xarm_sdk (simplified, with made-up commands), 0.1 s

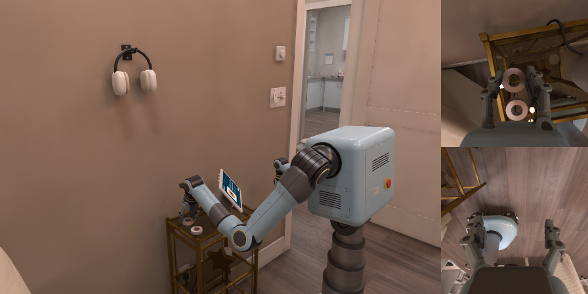R 496 -241 641, -11 0 -99, 0 -100 0, 104. L 600 356 730, 41 -10 -91, -21 -98 1, 45. Camera -445 1075 1451, 71 -64 -29, -67 -74 -1
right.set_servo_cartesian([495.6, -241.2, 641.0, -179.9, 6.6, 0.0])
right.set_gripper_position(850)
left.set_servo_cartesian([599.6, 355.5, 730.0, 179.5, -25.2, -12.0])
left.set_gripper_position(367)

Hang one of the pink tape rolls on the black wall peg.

right.set_servo_cartesian([495.4, -241.1, 641.3, -179.9, 6.6, 0.0])
left.set_servo_cartesian([594.3, 360.0, 770.8, 180.2, -25.7, -12.8])
left.set_gripper_position(270)
